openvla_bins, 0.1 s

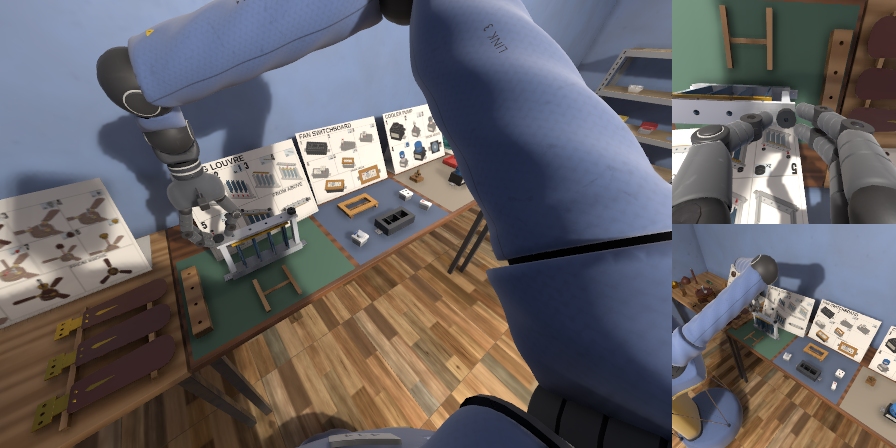R -314 26 595, 0 75 66, -84 36 -41, 28, tips 0 -26 177, 15 24 178, -15 24 178. Base. Camera 589, 0 -75 -66

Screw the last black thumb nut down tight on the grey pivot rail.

128 128 128 128 100 103 47 128 128 128 128 128 128 128 128 128 128 128 128
